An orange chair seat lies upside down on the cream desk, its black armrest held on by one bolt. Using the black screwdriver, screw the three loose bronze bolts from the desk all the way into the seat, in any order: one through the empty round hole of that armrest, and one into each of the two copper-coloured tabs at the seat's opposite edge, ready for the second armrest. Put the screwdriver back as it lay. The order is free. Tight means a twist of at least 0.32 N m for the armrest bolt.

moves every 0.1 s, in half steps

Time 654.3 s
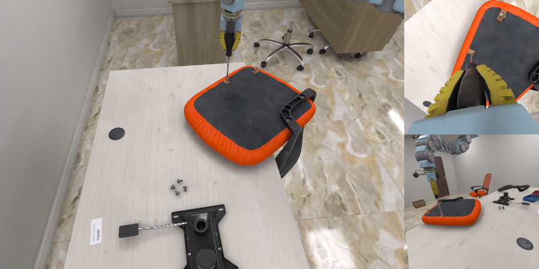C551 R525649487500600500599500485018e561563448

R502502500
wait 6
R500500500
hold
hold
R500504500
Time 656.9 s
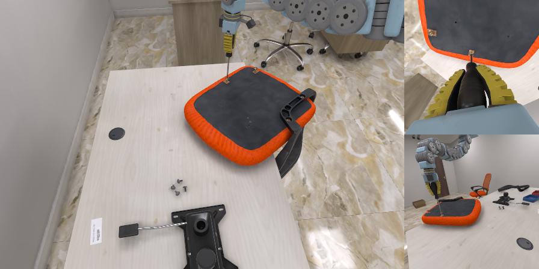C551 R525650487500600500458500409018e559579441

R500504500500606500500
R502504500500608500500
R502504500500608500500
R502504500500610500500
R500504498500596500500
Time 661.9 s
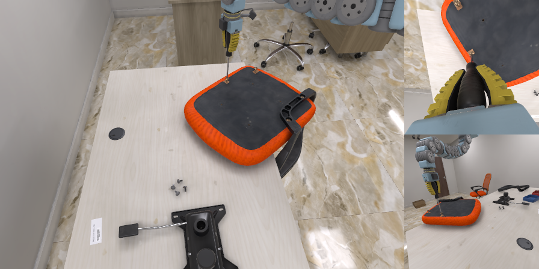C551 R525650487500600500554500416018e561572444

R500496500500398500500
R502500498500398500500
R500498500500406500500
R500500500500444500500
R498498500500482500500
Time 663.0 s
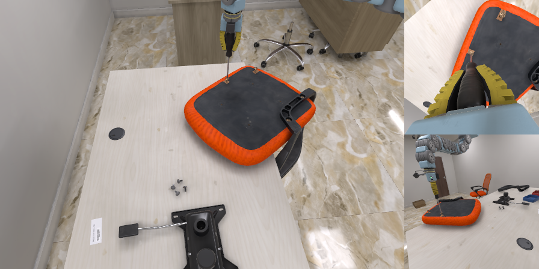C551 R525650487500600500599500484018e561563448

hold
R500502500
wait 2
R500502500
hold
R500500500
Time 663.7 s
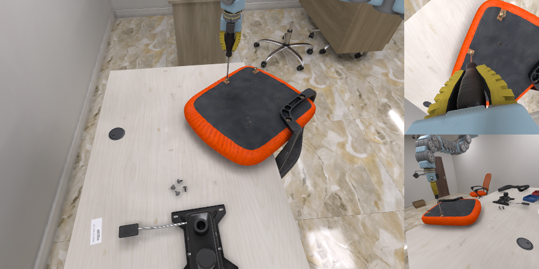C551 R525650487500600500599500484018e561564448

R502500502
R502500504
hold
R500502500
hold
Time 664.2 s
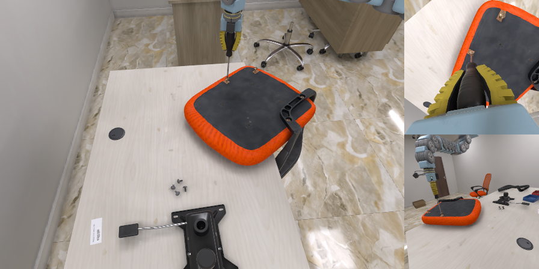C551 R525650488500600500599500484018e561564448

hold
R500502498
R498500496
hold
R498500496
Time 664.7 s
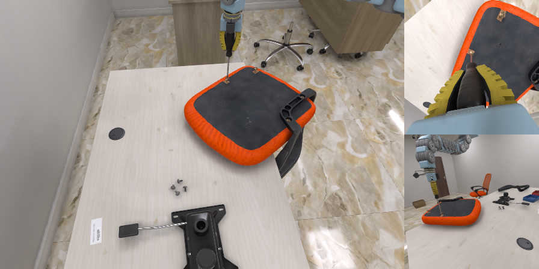C551 R525650487500600500599500484018e561563447

R498502498
hold
hold
hold
R502502500
R502500502
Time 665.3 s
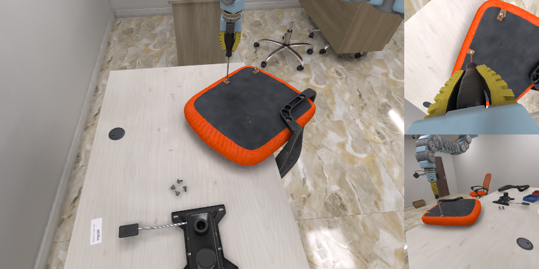C551 R525650487500600500599500484018e561563447

R502500504
hold
R500502502
hold
hold
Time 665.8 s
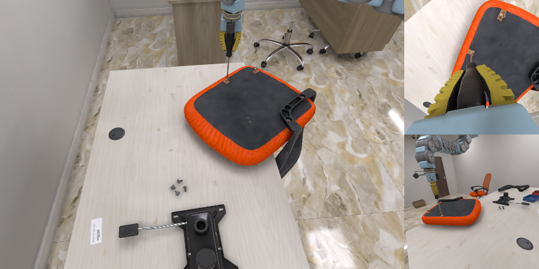C551 R525650488500600500599500484018e561564448

hold
hold
R500502500
R500506500500506500500
R500506500500546500500
R502504500500588500500e505526491
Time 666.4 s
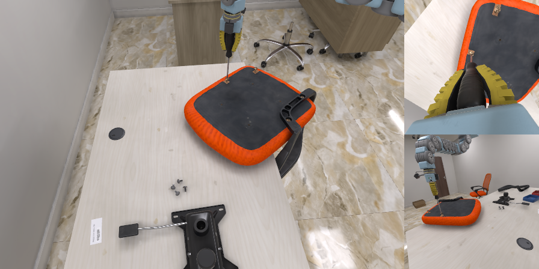C551 R525650488500600500595500469018e561565447

R500504498500606500500
R500504498502610500500
R500504500502612500500
R500504498500612500500
R498504498500588500500
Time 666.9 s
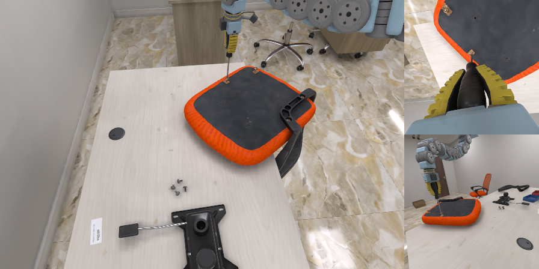C551 R526650487500600500514500401018e560578442

R498504498500556498500
R500504500500540500500
R500504500500538500500
R500504500500538500500
R500504498500538500500
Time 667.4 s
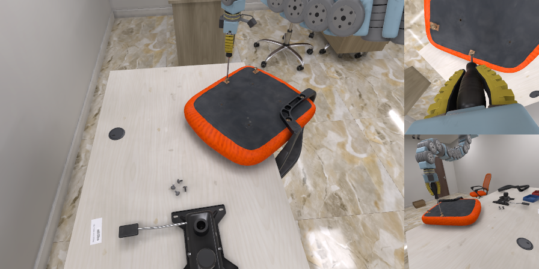C551 R525650488500600500475500403018e559579441

R500504496500556500500
R500504498500586500500
R500504498500588500500
R500504498500564500500
R502504498500544500500
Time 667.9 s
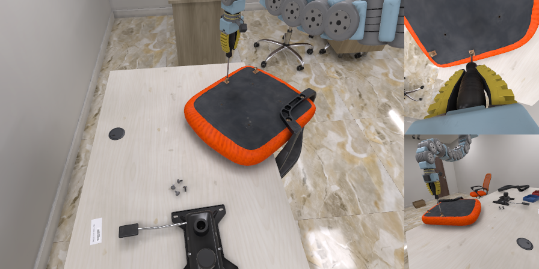C551 R525650488500600500424500435018e558580441

R500504498500538500500
R500504498500536500500
R500504498500536500500
R502504498500546500500
R500504498500574500500
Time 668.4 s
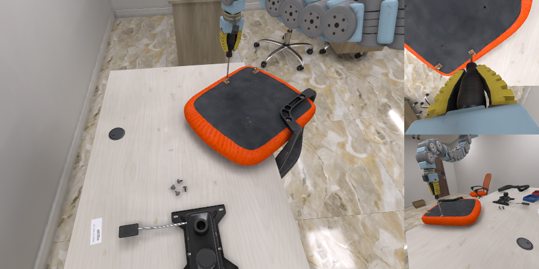C551 R526650487500600500406500467018e557581440

R500504498500600500500
R500504498500608500500
R500504498500604500500
R500504498500578500500
R502504498500552500500
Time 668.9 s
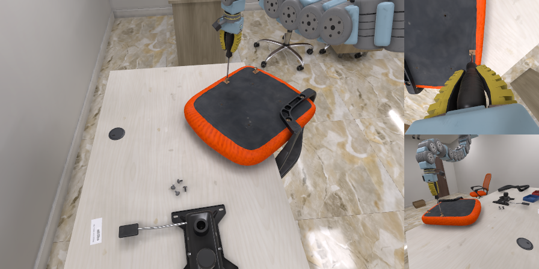C551 R525650487500600500415500553018e557581440

R500504498500540500500
R500504498500536500500
R500504498500536500500
R500504498500538500500
R500504498500538500500
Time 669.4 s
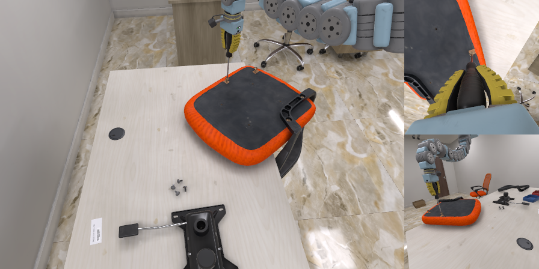C551 R525650487500600500442500582018e556582440

R500504498500536500500
R500504498500536500500
R500504498500538500500
R500504498500538500500
R500504498500536500500
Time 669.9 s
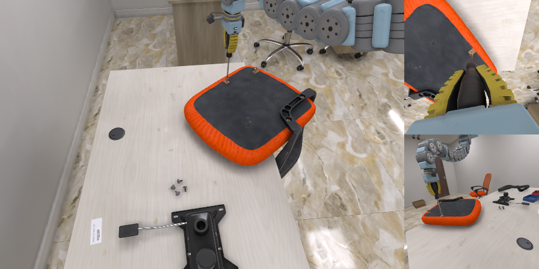C551 R525650488500600500474500597018e556581439

R500504498500550500500
R500504498500580500500
R500504498500584500500
R500504498500548500500
hold
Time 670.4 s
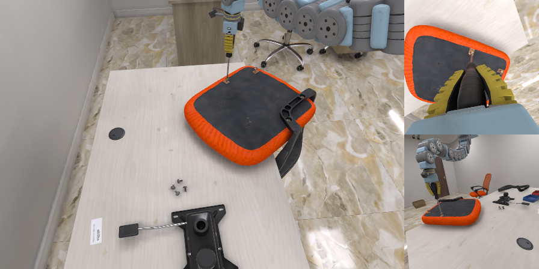C551 R525651488500600500526500597018e556581439

hold
R500498498500488500500
R500494498500478500500
R500492500500484500500
R500494500500486500500
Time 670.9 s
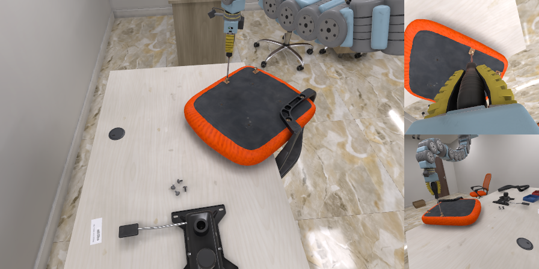C551 R526649487500600500515500599018e556581439

R500496500500454500500
R500498500500414500500
R498500500500398500500
R500500500498396500500
R500500500498394500500
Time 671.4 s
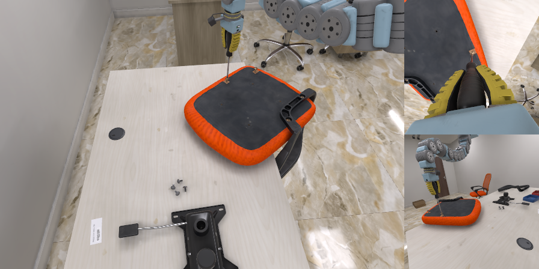C551 R526649487500600500444500583018e556581439

R500498500500394500500
R500498500500396500500
R500500500500396500500
R500500500500394500500
R500500500500394500500
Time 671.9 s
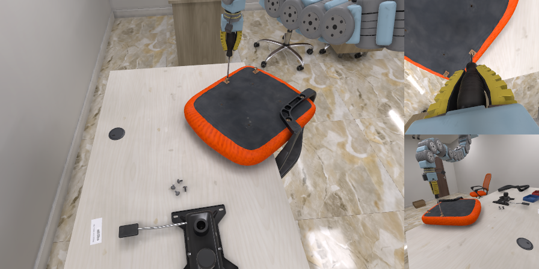C551 R526649487500600500400500496018e557581440

R498498500500396500500
R500498502500396500500
R500500500500394500500
R500500500500394500500
R500500500500394500500
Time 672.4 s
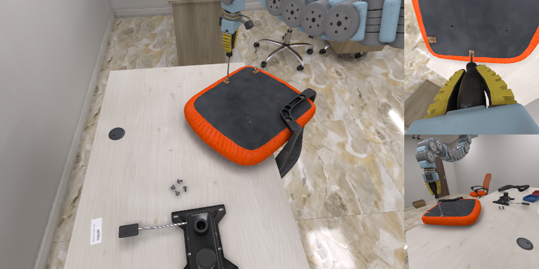C551 R526649487500600500451500413018e558580440

R500498500500392500500
R500498500500390500500
R500500500500390500500
R500500500500390500500
R500500500500390500500
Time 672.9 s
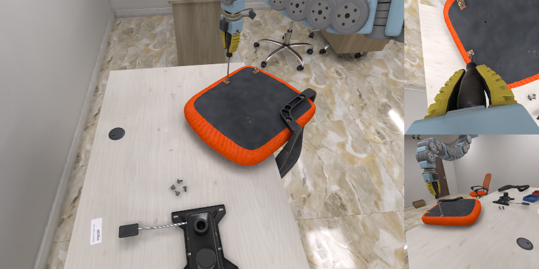C551 R525650487500600500561500421018e559578442

R498498502500392502500
R500498500500394500500
R502498500500408500500
R502498500500448502500
R500498500500484502500
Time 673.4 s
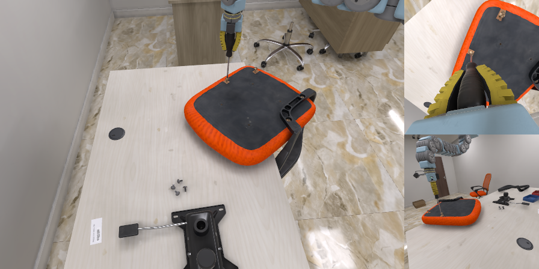C551 R526650487500600501599500484018e562568446

hold
hold
R500500502
R498500502
R498500502
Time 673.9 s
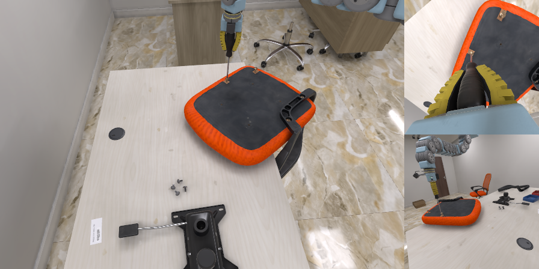C551 R525650487500600500599500484018e562568446

R498502500
R500502500500498500500
hold
hold
hold
R500502500
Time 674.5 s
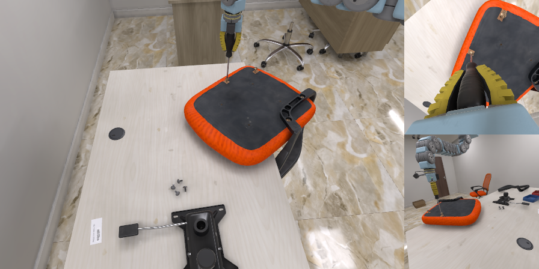C551 R525650487500600500599500485018e562568446

R500506500500508500500
R498504500500546500500
R500504500500588500500
R500504500500608500500
R500504498500614500500
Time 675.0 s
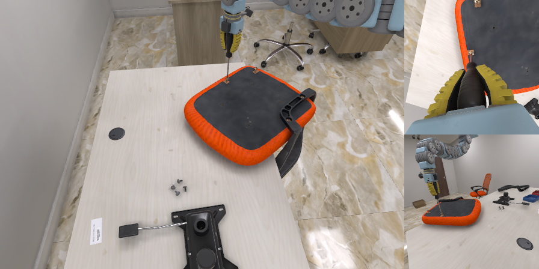C551 R525650487499600500568500427018e561575444

R500504500500612498500
R500504500500610498500
R500504500500610498500
R502504498500610500500
R502504500500610500500
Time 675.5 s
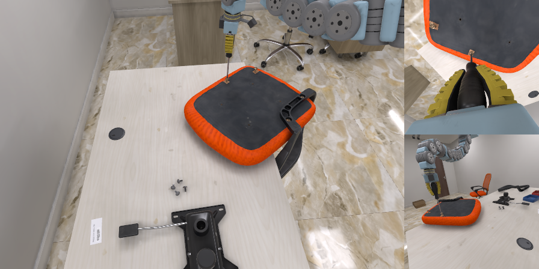C551 R525650487499600500469500405018e558581441

R502504500500610498500
R500504498500590498500
R502504498500560500500
R502504498500542500500
R500504498498536500500
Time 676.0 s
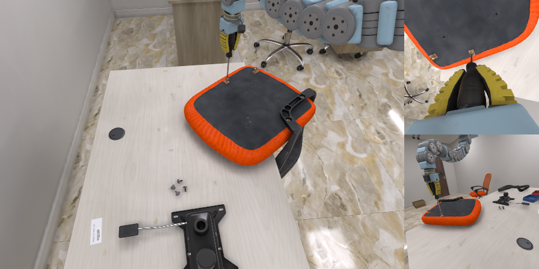C551 R525650487500600501417500444018e557582440

R500504498498536500500
R502504500500536500500
R502504498500548500500
R502504498498576500500
R500504498498590500500
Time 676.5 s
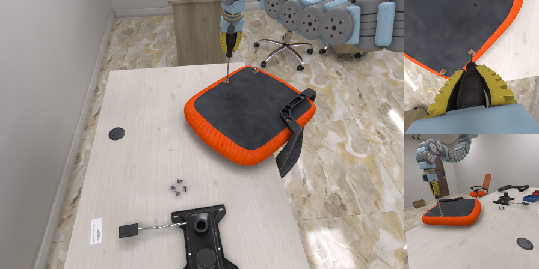C551 R526651487499600500400500495018e557582440

R500504498500570500500
R500504498500546500500
R502504500498536500500
R500504498498536500500
R500504498500536500500
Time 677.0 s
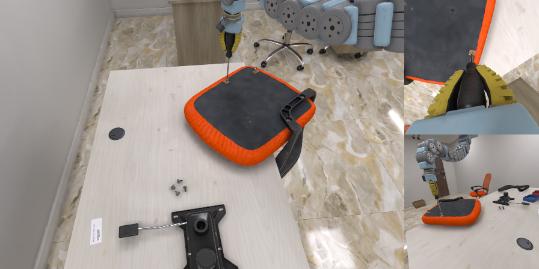C551 R526651488500600500407500536018e557582440

R500504498500538500500
R502504498500564500500
R502504498500592500500
R500504498500606500500
R500504500498608500500
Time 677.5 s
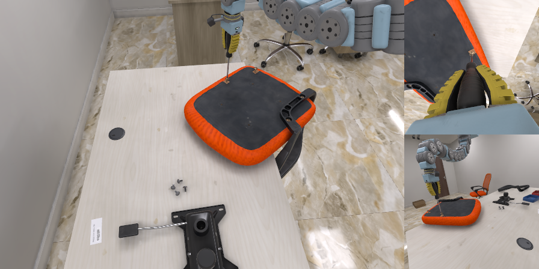C551 R525651487500600500461500592018e556582439

R502504498500608500500
R502504498500608500500
R500504498500580500500
R500504500500536500500
hold
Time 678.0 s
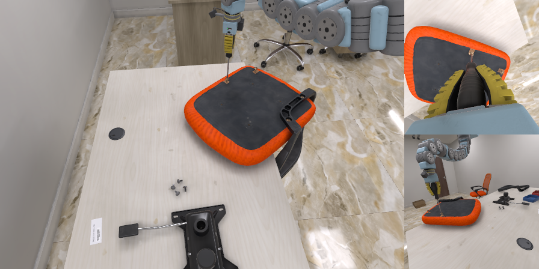C551 R525651487500600500527500596018e555581439

hold
R502498498500486500500
R502494498500474500500
R500492500500482500500
R500494502498486500500
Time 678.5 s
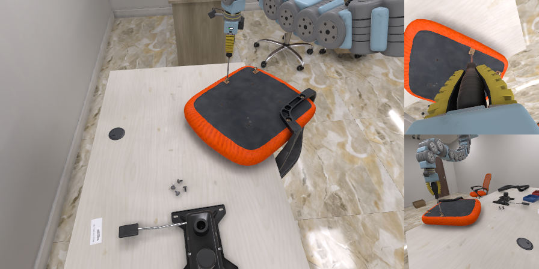C551 R526650487500600500515500599018e556581438

R500496502498454500500
R500498500500414500500
R498498500500398500500
R500500500500396500500
R498498502500394500500
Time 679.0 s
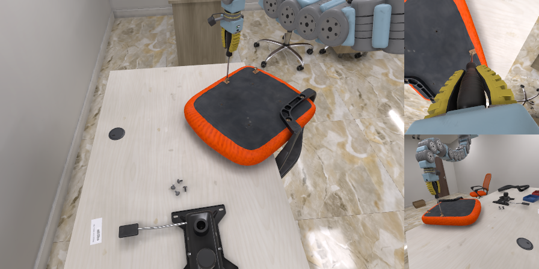C551 R525649487500600500436500577018e556581439

R500500500500396500500
R500498500500396500500
R502500500500394500500
R500500500500394500500
R498500500500394500500
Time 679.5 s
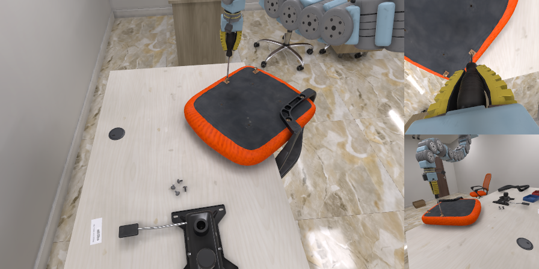C551 R525649487500600500401500486018e557581440

R500500500500396500500
R500500502500396500500
R500500500500394500500
R500498500500394500500
R500498500500394500500
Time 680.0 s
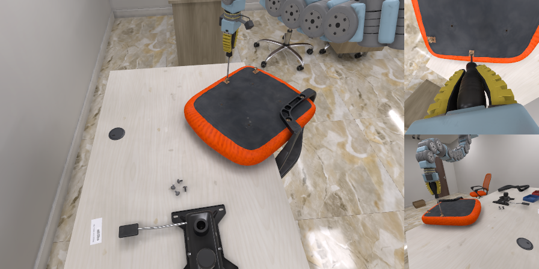C551 R525649487500600500461500408018e557581440

R500498500500394500500
R500498500500394500500
R498500500500394500500
R500500502500392500500
R502500500500390500500
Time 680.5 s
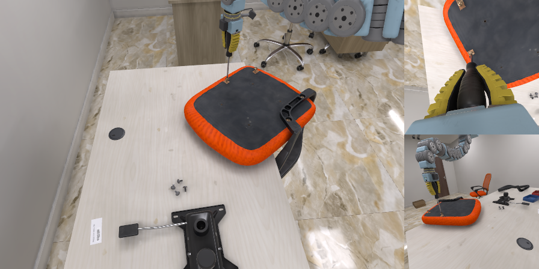C551 R525650487500600500550500413018e559579441

R500500498500388500500
R500498502500390500500
R500498502500404502500e514474515
R502500500500446502500
R500500498500484500500
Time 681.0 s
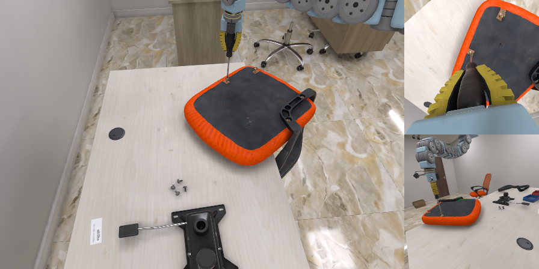C551 R526650487500600500599500484018e561574444

hold
R498498502500500500500
R500500500
hold
R498500500
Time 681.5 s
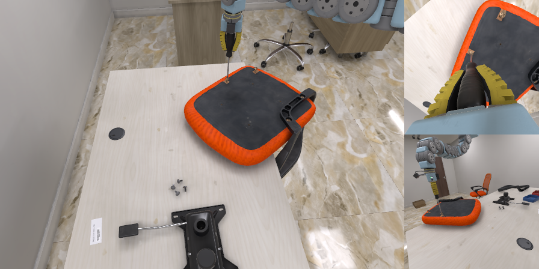C551 R526650487500600500599500484018e561573444

R498500502
R498500502
R498502502
hold
R500502500
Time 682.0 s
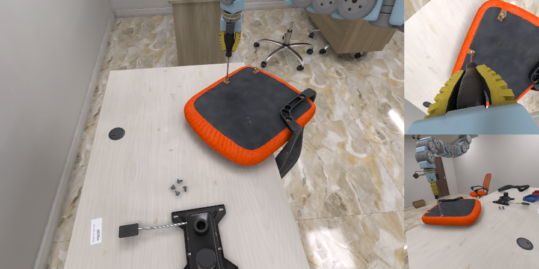C551 R525650488500600500599500484018e560572445

hold
hold
R502500500
hold
R502500502
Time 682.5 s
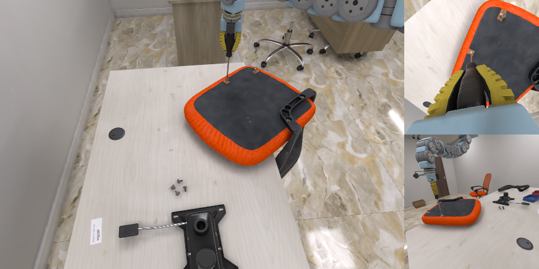C551 R525650487500600500599500484018e561573444

R502500502
hold
R500502500
hold
hold
hold
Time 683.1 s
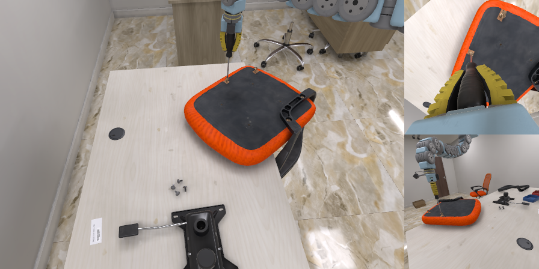C551 R526650488500600500599500484018e561573444

R500502500
R500504500500508500500
R500504500500548500500
R500504500500590500500
R500504498500608500500
